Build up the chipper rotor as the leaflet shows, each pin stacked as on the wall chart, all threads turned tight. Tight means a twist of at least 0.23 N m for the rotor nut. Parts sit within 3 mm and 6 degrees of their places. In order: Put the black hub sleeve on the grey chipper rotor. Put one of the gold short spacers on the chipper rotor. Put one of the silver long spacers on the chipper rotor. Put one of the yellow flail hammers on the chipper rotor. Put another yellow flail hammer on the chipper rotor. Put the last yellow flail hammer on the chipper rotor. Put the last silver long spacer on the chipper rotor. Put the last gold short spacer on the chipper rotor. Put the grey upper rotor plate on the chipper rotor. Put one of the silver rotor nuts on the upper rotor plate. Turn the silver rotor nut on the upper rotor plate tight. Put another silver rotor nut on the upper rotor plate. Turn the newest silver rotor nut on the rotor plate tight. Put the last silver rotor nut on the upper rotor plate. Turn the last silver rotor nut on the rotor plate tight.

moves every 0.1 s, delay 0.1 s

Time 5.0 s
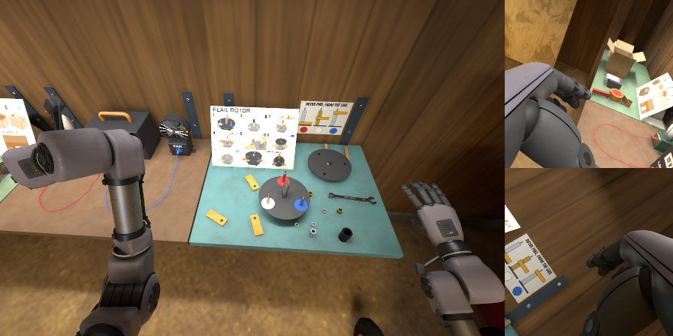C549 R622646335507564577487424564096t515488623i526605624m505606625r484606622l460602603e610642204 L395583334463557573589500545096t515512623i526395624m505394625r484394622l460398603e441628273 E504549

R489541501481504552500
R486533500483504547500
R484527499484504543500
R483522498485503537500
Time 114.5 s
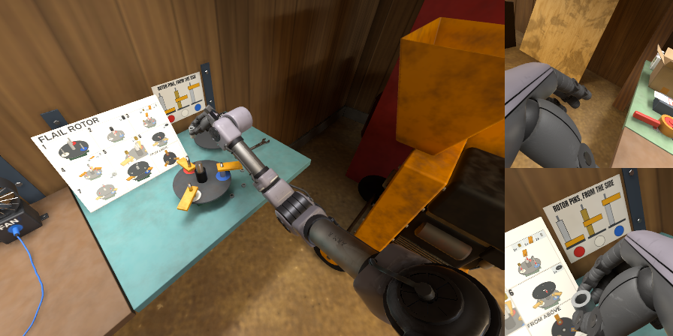C545 R449615416418558496494497600015t515531624i522561625m505561625r488543556l472540551e533623331 L363587184418557502503500600096t515512623i526395624m505394625r484394622l460398603e439631196 E442545

R500519501t503515495e500520501 L500520500e500520500
R500519500e500519501 L500520500e500520500
R500519500e500520501 L500520500e500520500
R500521500e500520500 L500520500e500520500
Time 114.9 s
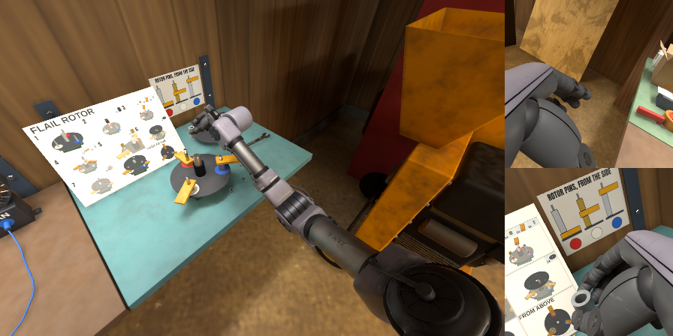C545 R449614416418558496494497600015t516531624i522561626m505561625r488543556l472540551e533622331 L363587184418557503503500600096t515512623i526395624m505394625r484394622l460398603e439631196 E442545

R500520500e500520500 L500519500e500520500
R500519500e500519501 L500519500e500519500
R500516500e499518501 L500517500e498518501
R500511500e499516502 L500512500e496514502
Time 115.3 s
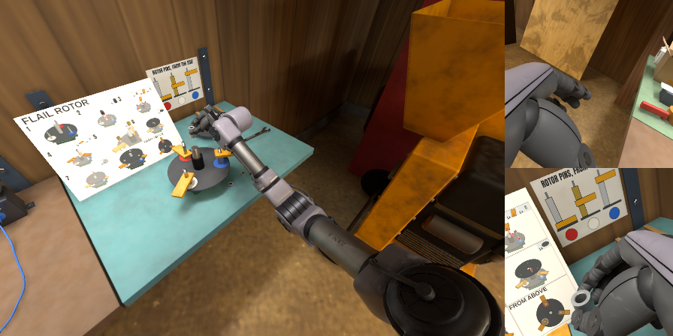C545 R449614416418558496494497600015t516531624i522561626m505561625r488543556l472540551e533622331 L363586184418557503503500600096t515512623i526395624m505394625r484394622l460398603e439631196 E442545

R500504500 L500505500
hold
Rt501515496i499491497
R500502500
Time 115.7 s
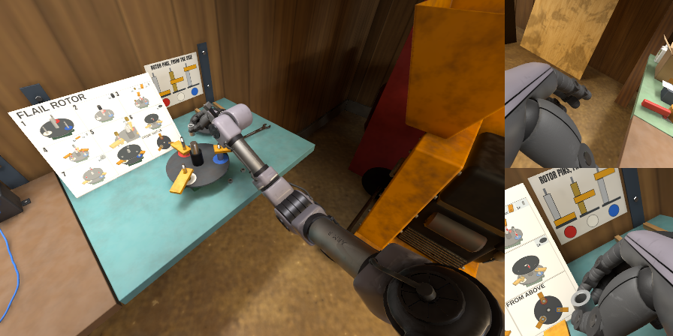C545 R449612416418557496494497600015t516531624i522561626m505561625r488543556l472540551e532622332 L363585184418557502503500600096t515512623i526395624m505394625r484394622l460398603e438630196 E442545

hold
R499499499499499500500
R496491494499497500500
R493480487500493500500
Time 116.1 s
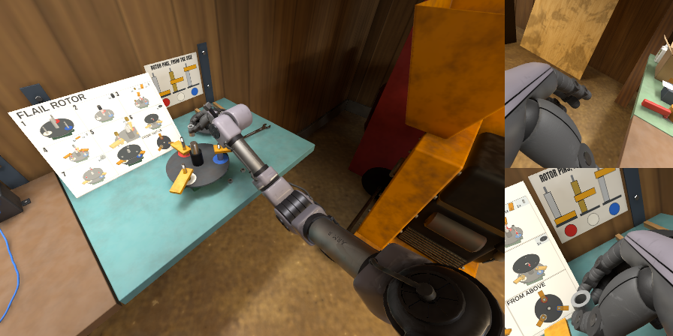C545 R448611415418557494492498600015t516531624i522561625m505561625r488543556l472540551e532621332 L363585184418557502503500600096t515512623i526395624m505394625r484394622l460398603e438630196 E442545

R489469478501490499500
R487465474500488499500
R488482478499489499500
R492503485500493499500
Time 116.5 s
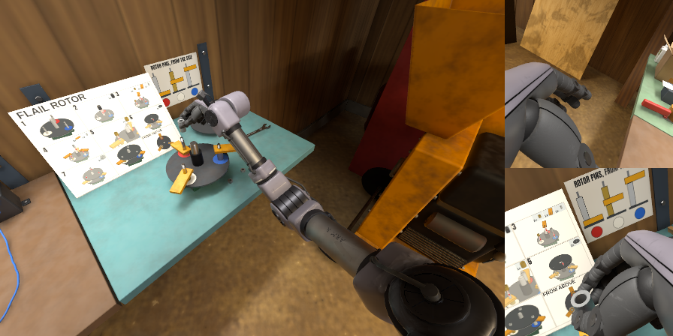C545 R443600405421558482477498597015t516531624i522561625m505561625r488543556l472540551e529617333 L363585184418557502503500600096t515512623i526395624m505394625r484394622l460398603e439630196 E442545

R497511493500496500500 L500500500
hold
R501500501500500500500
hold
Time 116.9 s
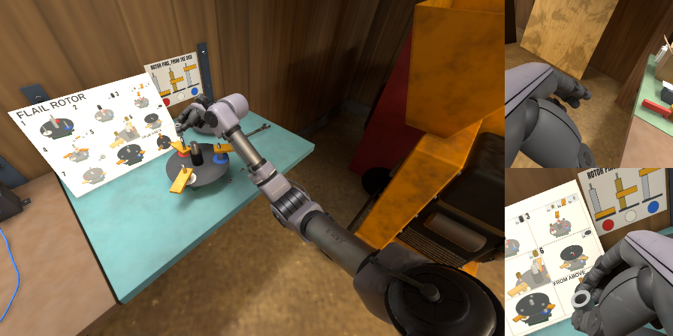C545 R442603403422559480474498596015t516531624i522561625m505561625r488543556l472540551e530619333 L363585184418557502503500600096t515512623i526395624m505394625r484394622l460398603e438630196 E442545

hold
hold
hold
R500501500
R500503500501500499500
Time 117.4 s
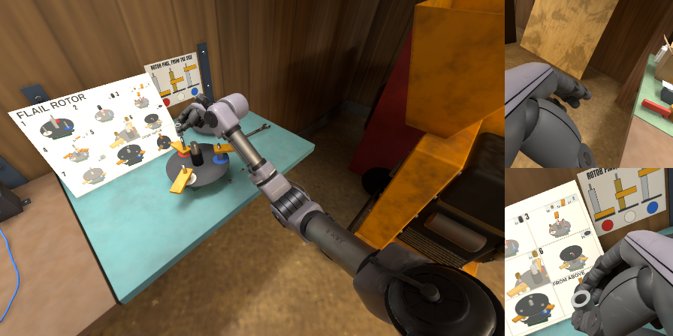C545 R442603403422559480474498596015t516531624i522561625m505561625r488543556l472540551e530619332 L363585184418557502503500600096t515512623i526395624m505394625r484394622l460398603e438630196 E442545

R500505499
R500506499501500499500
R500506500501500499500
R500505500501500499500t500516495
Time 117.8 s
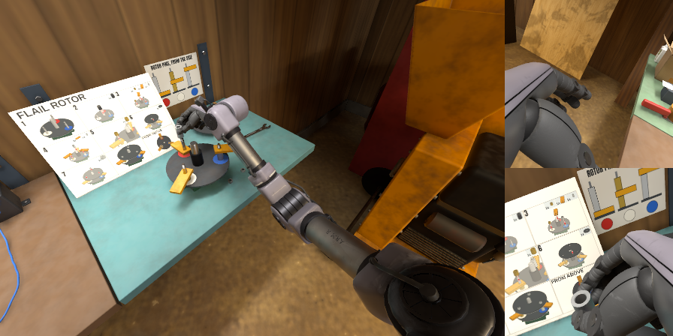C545 R442605403422560481474497596015t516531624i522561625m505561625r488543556l472540551e530620332 L363585184418557502503500600096t515512623i526395624m505394625r484394622l460398603e438630196 E442545

R500505500
R500505500
R500506500
R500506500
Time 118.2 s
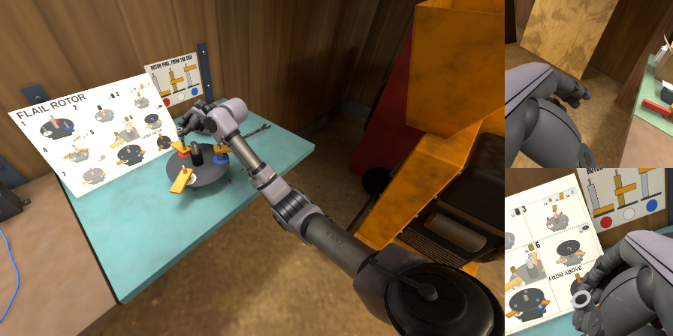C545 R442607403423561481474497596015t514531624i522561625m505561625r488543556l472540551e530621331 L363585184418557502503500600096t515512623i526395624m505394625r484394622l460398603e438630196 E442545

R500505500
R500505500
R500505500
R500504500t503516495
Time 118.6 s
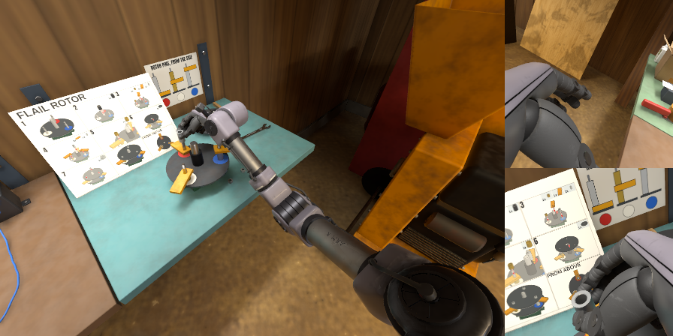C545 R442610403423561481474497596015t514531624i522561625m505561625r488543556l472540551e531622331 L363585184418557502503500600096t515512623i526395624m505394625r484394622l460398603e438630196 E442545

hold
hold
hold
R500508500
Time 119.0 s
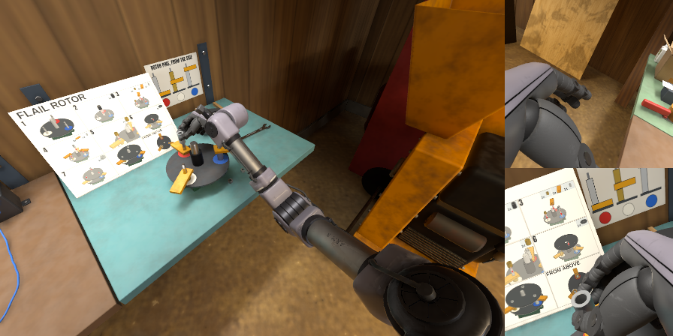C545 R442610403423561481474497596015t515531624i522561625m505561625r488543556l472540551e531622331 L363585184418557502503500600096t515512623i526395624m505394625r484394622l460398603e438630196 E442545

R500516500
R500519500
R500517500
R500514500
